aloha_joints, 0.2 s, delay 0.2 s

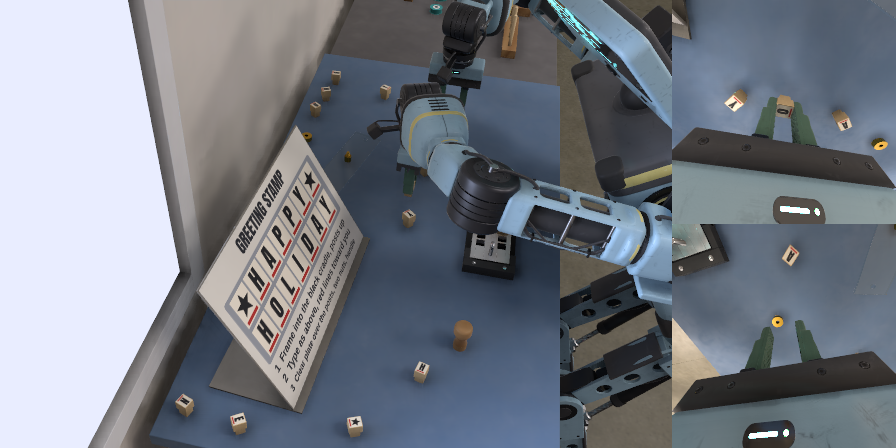R joints 142 56 -97 121 -74 93 -17, 429 -243 129, 0 0 -100, 99 -13 0, 32. L joints 131 1 -98 78 101 -84 65, 505 -66 53, 1 0 -100, -19 -98 0, 21. Torso joints 347. Base. Camera 563 1089 1033, 6 -72 -69, -99 -10 2
[2.280, 0.009, -1.719, 1.366, 1.757, -1.459, 1.139, 0.19, 2.485, 0.971, -1.688, 2.113, -1.295, 1.621, -0.300, 0.29, 0.347, 0.000, 0.000, 0.000]

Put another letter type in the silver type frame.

[2.354, 0.173, -1.641, 1.733, 1.794, -1.505, 0.819, 0.09, 2.488, 0.971, -1.686, 2.112, -1.292, 1.624, -0.300, 0.29, 0.346, 0.000, 0.000, 0.000]
